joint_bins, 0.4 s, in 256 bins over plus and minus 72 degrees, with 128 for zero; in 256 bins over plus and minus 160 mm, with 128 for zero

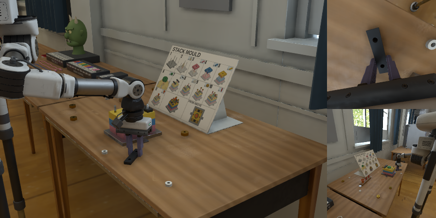R joints 95 88 -105 117 -99 77 -33, 579 -259 12, 0 -1 -100, -83 56 -1, 23. Torso joints 659. Base. Camera 384 -1382 564, 24 91 -33, 96 -26 -2

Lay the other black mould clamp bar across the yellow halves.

130 135 137 133 138 133 120 0 128 128 128 128
